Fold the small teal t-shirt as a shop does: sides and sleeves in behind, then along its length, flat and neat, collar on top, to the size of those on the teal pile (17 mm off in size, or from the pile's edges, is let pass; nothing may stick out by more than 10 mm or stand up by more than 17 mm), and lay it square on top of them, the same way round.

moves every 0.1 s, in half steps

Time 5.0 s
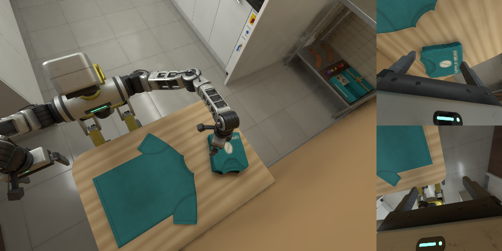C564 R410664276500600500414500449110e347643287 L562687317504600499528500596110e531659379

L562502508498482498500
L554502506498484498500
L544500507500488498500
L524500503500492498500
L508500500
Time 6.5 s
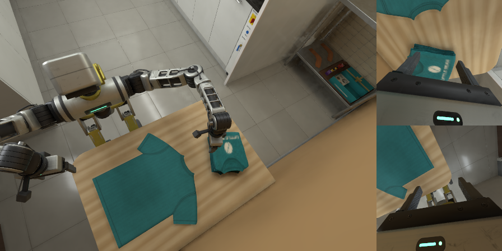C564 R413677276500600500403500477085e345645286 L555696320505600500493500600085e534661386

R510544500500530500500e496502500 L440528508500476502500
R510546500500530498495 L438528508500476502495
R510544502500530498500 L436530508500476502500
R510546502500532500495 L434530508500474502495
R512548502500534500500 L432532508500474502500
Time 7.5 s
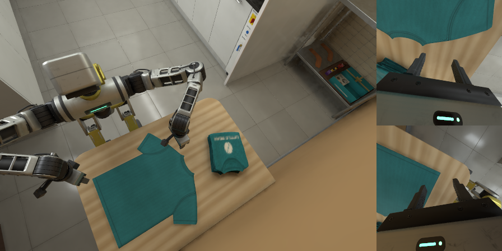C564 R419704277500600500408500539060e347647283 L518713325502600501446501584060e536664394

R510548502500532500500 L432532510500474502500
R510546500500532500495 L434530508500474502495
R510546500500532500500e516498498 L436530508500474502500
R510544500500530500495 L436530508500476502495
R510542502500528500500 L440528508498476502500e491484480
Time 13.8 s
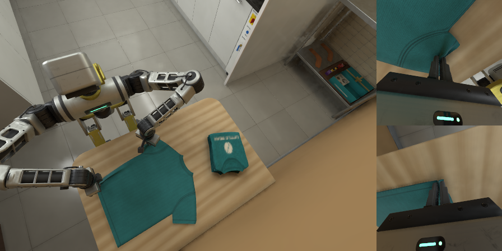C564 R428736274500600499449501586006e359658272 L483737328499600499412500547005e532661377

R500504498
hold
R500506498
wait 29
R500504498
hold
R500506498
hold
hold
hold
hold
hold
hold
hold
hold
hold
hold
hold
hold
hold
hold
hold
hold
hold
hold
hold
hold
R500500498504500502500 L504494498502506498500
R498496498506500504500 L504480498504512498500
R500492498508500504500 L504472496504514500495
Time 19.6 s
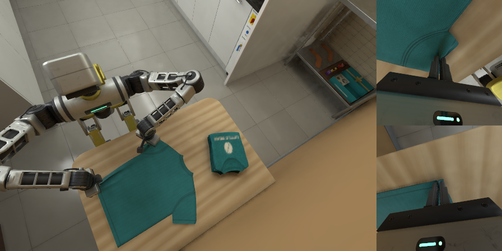C564 R428736273498600503449497586006e360659272 L483734328500600501414500552005e532660377

R500490498506498504495 L504470492502514502500
R502490496506500504500 L506472490502514502500
R502490496506500504500 L506472490502514502500
R502492496506500504500 L508474488502514502500
R502492496506500504500 L510474484502514502500
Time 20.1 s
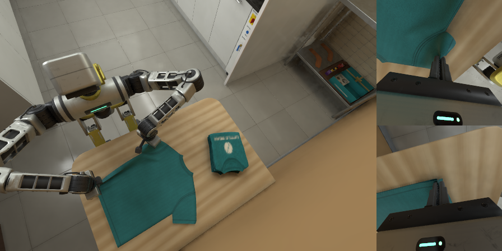C564 R428733272495600509449490586004e361659272 L485726325499600503422497563003e531659378

R504492496506500504500 L511476482502514500500
R504492496506500504500 L511478480500514500500
R504492494506500504500 L511480480500514502500
R504492492506500502500 L513480478502514502500
R504494492506500504500 L515482476502514502500
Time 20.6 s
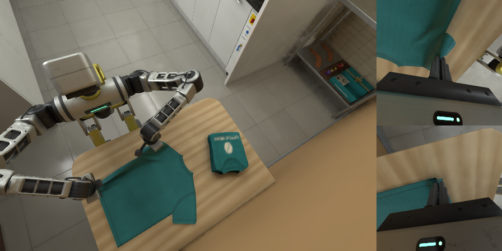C564 R429731271492599514450484585004e363660271 L489720319498600505431495572003e531658376

R504494492506500504500 L515484474502514502500
R506496494506500504500 L515486472502514502500e494496486
R506496492504500504500 L515488472500514502500e492496484
R504496492504500504500 L517490471500514502500
R504496492506500504500 L519492471502514502500
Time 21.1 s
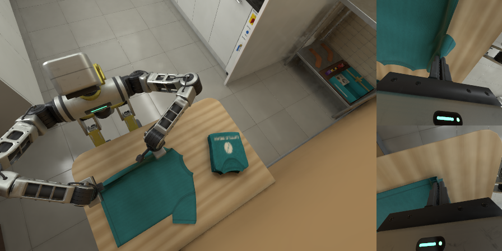C564 R430729269489597519450478584004e367661271 L493716311496600506442493581003e529658372

R506498490506500504500 L519494469502512502500
R506498492506500504500 L519496469500512502500
R506498492506500504500 L519498469500514502500
R504500492506500502500 L517500471500514500500
R502502494504500502500 L509502482500508500500
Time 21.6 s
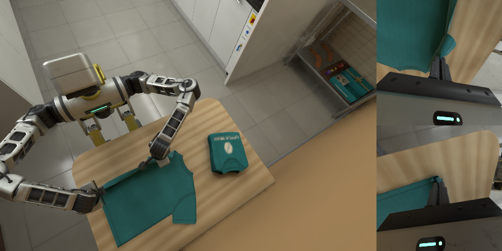C564 R432729266486596525451471582004e371662270 L498716303496600508452491587003e528660366

hold
hold
hold
hold
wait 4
R504496498502500502500 L506498488502506502500
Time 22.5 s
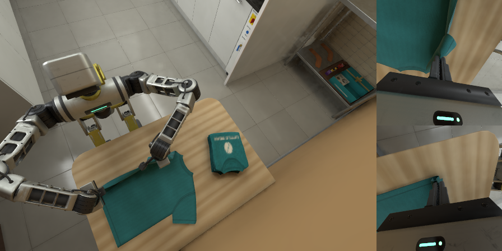C564 R432729266485596525451471582004e371662270 L498716303496600508452491587003e528660365

R506494494504500502500 L513498476502512504500
R506498492506500504500 L515504470502514504500
R504502492506500504500 L517508471500514502500
R506504492506500504500 L517510473500514502500
R504504494506500504500 L515512474500514502500
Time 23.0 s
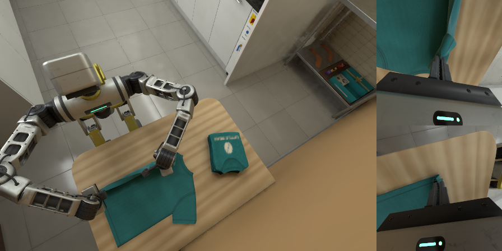C564 R433729264482594530452465581004e375664269 L503717295494599510464488593003e526663359

R504504494506500504500 L513516474500514502500
R504504494506500504500 L513516476500514502500
R504504494506500504500 L513518478502514502500e489508478
R504506494506500504500 L513518480502514502500
R502506494506500504500 L511520482500514502500
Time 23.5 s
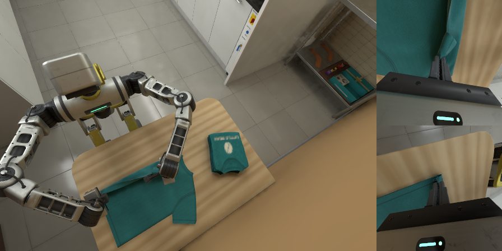C564 R434730262479591535454459578004e379667268 L506722289493599513477486596003e523666353

R504508496506500504500 L510522484500514504500
R502506496506500504500 L508524486500514504500
R502508496506500504500 L508524488500512502500
R502508498504500504500 L506526490500512502500
R502508498504500504500 L506526492500514502500
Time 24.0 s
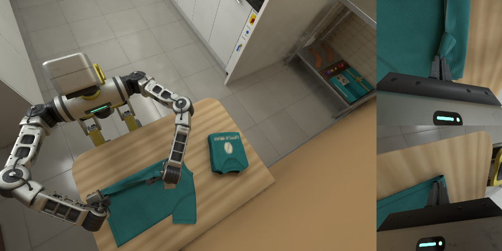C564 R435732261476589540455454576004e383670268 L508729285492599514490485598003e522671349

R500508498506500504500 L502526496500514502500
R500508498506500502500 L502524498500512504500
R500504500504500502500 L500516498500508502500
hold
L500500500
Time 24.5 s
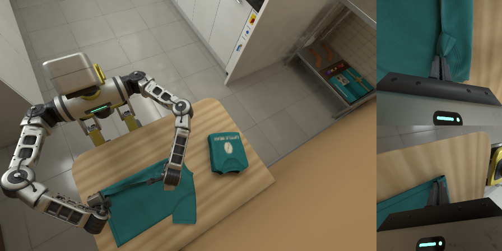C564 R435733261474587543456450575004e385672268 L509733285491599515497485599003e522674348

hold
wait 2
L496500506
L494502510
L494502510
R500500500500500500511 L494502510502500500512
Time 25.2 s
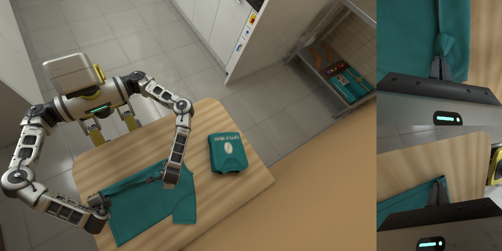C564 R435733261475587543456450575004e385672268 L508733286492599515497485599003e523674349

R500498500 L496502508
R500496498500500500520 L498500502500500502524
R502492498 L502498498
R504490496500500500511 L504496496500500500510
R504492494 L502496494
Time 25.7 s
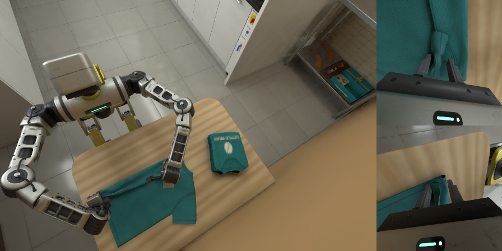C564 R436732260475587543456450575040e386671268 L508733287491598515497485599041e523674350

R502494494 L502498494
L502500496
hold
hold
hold
R504502498490500494500 L498500500498500498500
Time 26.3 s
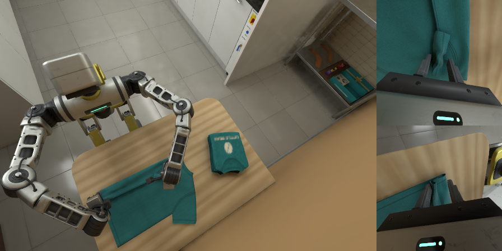C564 R436731260475587543456450575040e386671268 L508733286491598515497485599041e523674349

R506506498482498489500e472474505 L496502498494500496500
R504506498478500485500 L494502498492500496500
R504506496476500485500 L492504498492498496500
R504506496478500487500 L490504496492498494500
R504506498478500487500 L492504496492498494500
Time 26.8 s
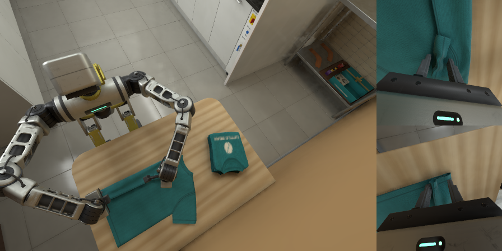C564 R437732259485595526451470582040e378665269 L506733285495599509496491599041e524673351

R504506498478500487500 L492504496490498494500
R504506496478500487500 L492504498490498494500
R506506496476500485500 L494504498494500496500
R506506496478500487500 L496502496496500496500
R506504492488500492500 L498502488
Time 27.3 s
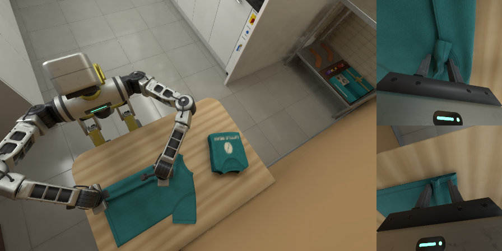C564 R438734258499600502449498586040e371661270 L504734284500600501494499600041e525672352

R508502486 L499502482498500500500
R510502484 L501502478
R510500486500500500500 L503500478
R510500484 L503500476e483496480
R510500484 L503500476e483496480
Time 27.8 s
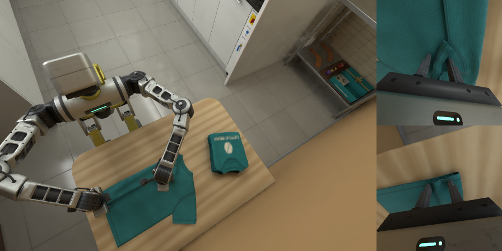C564 R441735254500600500449500586040e373662270 L505735279500600500494500600041e522672348

R510500484 L503498476e485502482
R510500484 L503500478
R510500484 L503500478
R510500484 L501500478
R510500484 L501500478
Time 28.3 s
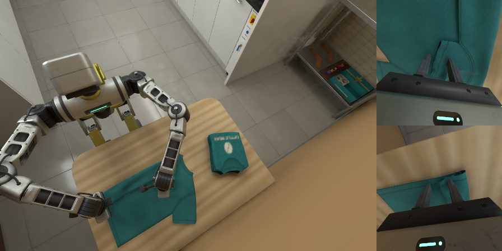C564 R443735250500600500449500586040e376664269 L505735273500600500494500600041e518674343

R510500484 L503500478
R510502484 L503500478
R510502486 L503502476
R510500486 L503502476
R510500486 L503500478
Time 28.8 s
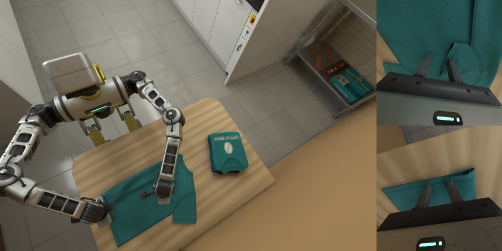C564 R446735245500600500449500586040e380666269 L506735266500600500494500600041e512676337

R506500490
hold
L500500500
hold
hold
R500502500 L500502500
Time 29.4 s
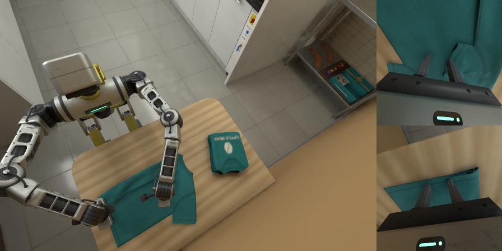C564 R447735244500600500449500586040e381666269 L506735264500600500494500600041e511677336

R498504502
R496504504 L502502500
R492502508 L506502502
R492500510e492488504
R492500510 L506500502
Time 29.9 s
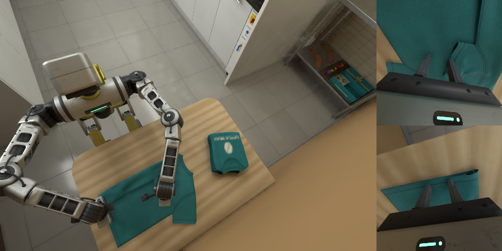C564 R445735245500600500449500586040e379665269 L507735264500600500494500600041e511677336

R492500510 L506500502
R492500508 L506500502
R492500510 L504500502
R492500510 L504500502
R492500508 L506500502
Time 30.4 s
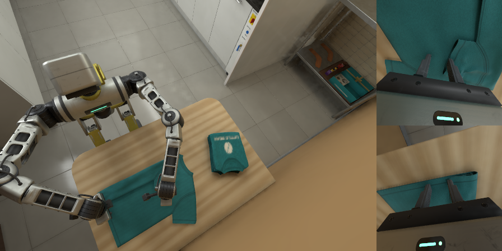C564 R443735248500600500449500586040e377664269 L509735265500600500494500600041e512677337

R492500508 L506500502
hold
hold
hold
R500490500 L500490500
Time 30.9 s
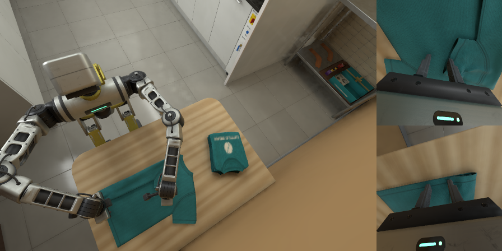C564 R442735249500600500449500586040e375663269 L509735265500600500494500600041e512677337

R500480500 L500480500
R502472496 L502470500
R506468492500500500494 L504468502500500500495
R512466484 L508466502
R513466478500500500490 L512468502500500500492
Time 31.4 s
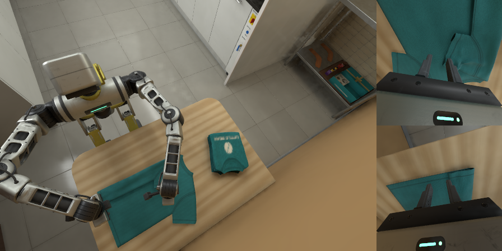C564 R444727246500600500449500586030e376661270 L511727265500600500494500600031e511674337

R515474474 L516474502
R515484476 L516482502
R510492486 L510490502
hold
hold
hold
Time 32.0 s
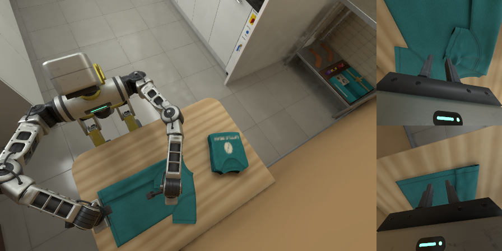C564 R447724242500600500449500586030e381662271 L513723266500600500494500600031e511672338

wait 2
B501500500
B503500500
B504500500
B505500500
B505500500
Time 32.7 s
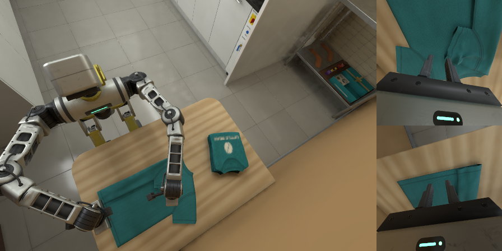C564 R447724241500600500449500586030e381662269 L514723264500600500494500600031e512672336

B506500500
B507500500
B508500500
B508500500
B509500500
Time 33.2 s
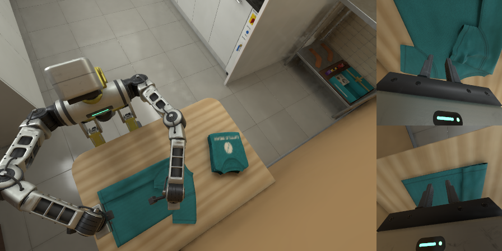C564 R449724238500600500449500586030e383662266 L516723261500600500494500600031e514672333

B509500500
B510500500
B510500500
B510500501
B510500501
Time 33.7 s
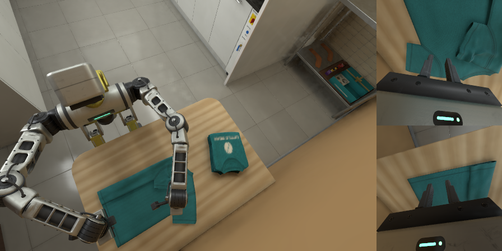C564 R452724233500600500449500586030e386662261 L519723256500600500494500600031e517672328

B511500500
B511500499
B510500500
B510500500
B510500500
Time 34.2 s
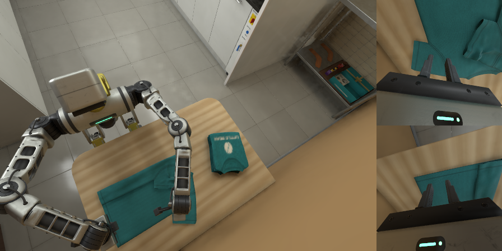C564 R455724228500600500449500586030e389662256 L522723251500600500494500600031e519672323

B509500500
B508500500
B508500500
B508500500
B507500500
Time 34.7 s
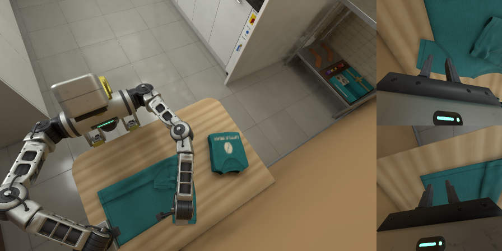C564 R457724224500600500449500586030e392662252 L524723248500600500494500600031e522672319

B506500500
B505500500
B504500500
hold
B502500500
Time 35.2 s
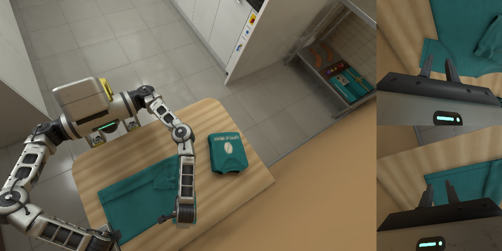C564 R459724222500600500449500586030e393662250 L526723245500600500494500600031e523672317

hold
hold
hold
hold
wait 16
R500504498 L502504498
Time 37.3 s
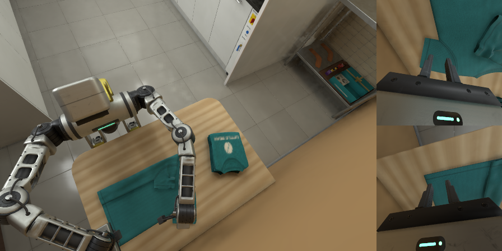C564 R459724221500600500449500586030e393662250 L526723245500600500494500600031e523672317

R502510496 L504510496500502500500
R504514494 L506514492
R504516492 L508516488500502500500
R504516490 L508518486500504500500
R506518488 L510518484500504500500
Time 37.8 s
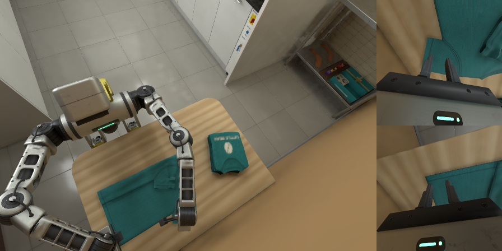C564 R460727219500600500449500586030e394664249 L528727242500600500497500600031e521676314

R506520488 L512518484500504500500
R506520490 L510520486
R506518492 L508520488500504500500
R504518492 L508520490
R502516494 L506518494498502500500
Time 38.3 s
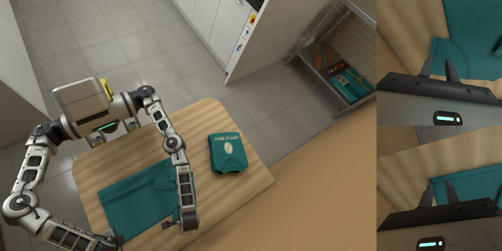C564 R461732217500600500449500586030e397668248 L530732239500600501500499600031e514681308

R502516498 L502516496498502500500
R502514500 L500512498500502500500
R500510500 L500510498500502498500
R498504500 L500506500
hold
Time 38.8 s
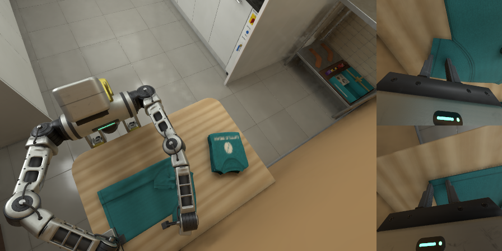C564 R461736216500600500449500586030e397669248 L530736238500600500502500600031e515683309

hold
R500500500
hold
R500504500 L500502500
R500506500 L500506500
R500506500 L500508500
R500506500 L502508500
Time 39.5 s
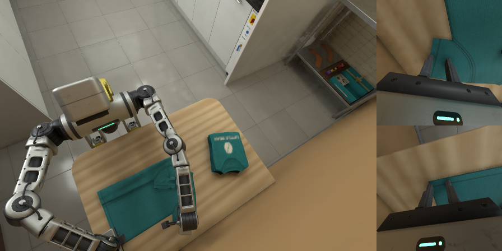C564 R461736216500600500449500586030e397669248 L530737238500600500502500600031e515683309

R500508500 L500508500
L500510500
hold
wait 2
R500508500500502500494 L500508502502500502494
R498508504 L500508506
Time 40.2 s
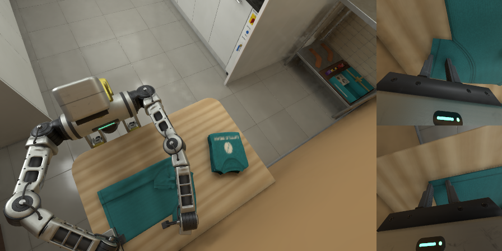C564 R461736216500600500449500586028e397669247 L530737238500600500501500600026e515683309

R496508506500500500491 L500510508500500500495
R496508506 L500510508
R496508506500500500497 L500508506502500500496
L500508506
R498508504500500502497 L500508506502502500496
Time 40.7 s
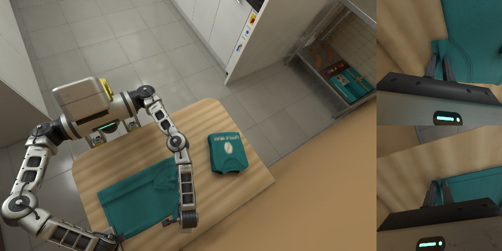C564 R460736218501600500450501586016e396669247 L530737240500600499501501600017e519682311

R496508506 L500508506
R496508504502500500497 L500508506502500502497
R496508504 L500508506
R498508504500500500497 L500510504502500500496
hold
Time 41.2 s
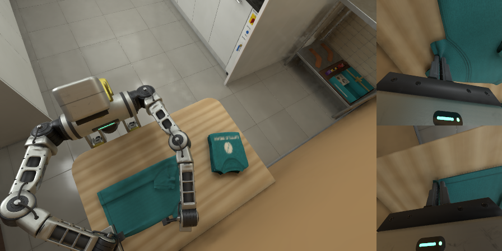C564 R460736219501600500450501586005e395668247 L530737241500600499502500600005e521681312

R498508502 L500510502502500500503
hold
L500510502500500500495
hold
R498510500 L500510502502500502500
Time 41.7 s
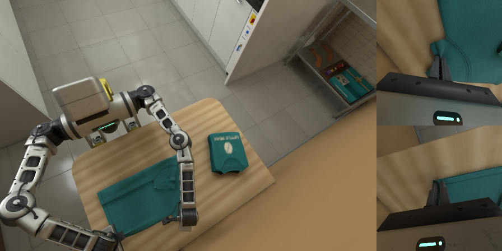C564 R460736219501600499450501586005e394668247 L530737241501600499502501600004e521681313

hold
hold
hold
hold
hold
L500512502
hold
hold
hold
hold
hold
hold
L500510502
hold
hold
R498508500 L500512502
hold
hold
R500510500
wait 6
R498508500
hold
hold
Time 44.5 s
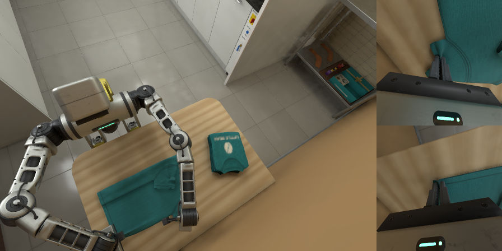C564 R460736219501600499450501586006e394668247 L530737241500600499502501600004e521681313

hold
R500510500
L500510502
hold
L500512500
hold
R498508500
hold
R500510500
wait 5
R500508500
hold
hold
hold
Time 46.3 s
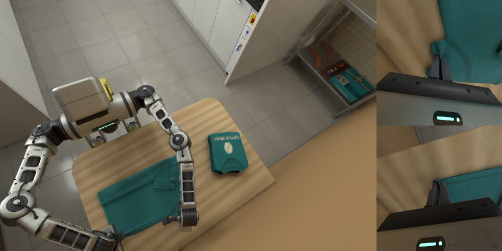C564 R460736219501600499450501586006e395668247 L530737241500600499502501600004e521681313

R498510500 L500510502
hold
hold
L500512500
R500508500
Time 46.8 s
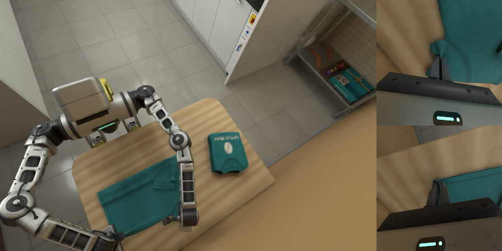C564 R460736219501600499450501586005e394668247 L530737241500600499502501600004e521681313

hold
hold
R498502502498498500500 L500498502500494498500
R498496502 L500484504498486498500
R498492502496500498500 L498474508496484498500
R498488504494500496500 L496468508496484498500
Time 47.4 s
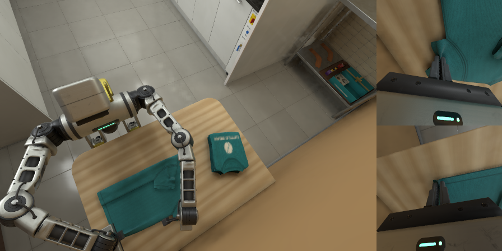C564 R459736219501600498449503586005e393667248 L530734242501600498494502600004e523678315

R496486504492500496500 L496470510496484498500
R496486506494500496500 L494472512496484498500
R496488508494500496500 L492474514494484498500
R496488508494500496500 L490474516494484498500
R494488508494500496500 L489476520496484498500
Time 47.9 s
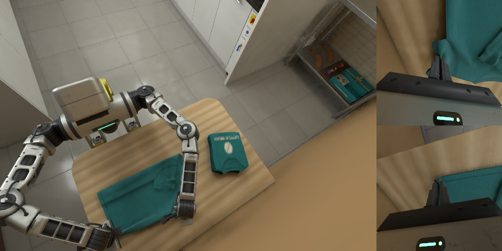C564 R458732221505599491449510586005e388663248 L528726246504600493479507597004e528672321

R494490508494500496500 L489478522496484498500
R494492510494500496495 L489480524494484498500
R494492510494500496500 L487482524494484500500
R494492510494500496500 L485484526494484500500
R494492512494500496500 L485484526496484500500
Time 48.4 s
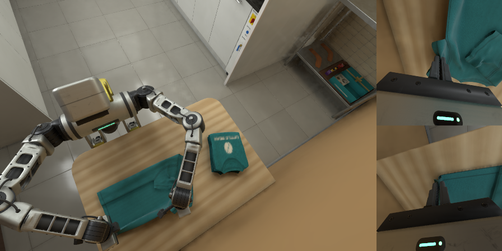C564 R457729224508599486450517585005e384661249 L525721252506599489466512593004e534667330

R492492512494500496500 L485488528496484500500
R492496512494500496500 L483490529494484498500
R492496512492500496500 L483492531494486498500
R492498514494500496500 L483494531494486500500
R492498514494500496500 L483498531494484500500
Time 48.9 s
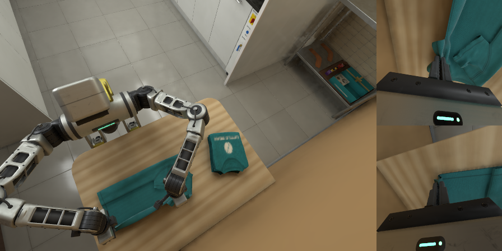C564 R455728227512597479451524583003e379658251 L520718261509598484452518586003e538663338

R492500512494500496500 L483500531494484500500e507484526
R490500512494500496500 L483502531494484500500
R492502514494500496500 L485504528494484500500
R494502512492500496500 L485506528494484500500
R492504512492500496500e490490506 L485508528494484502500
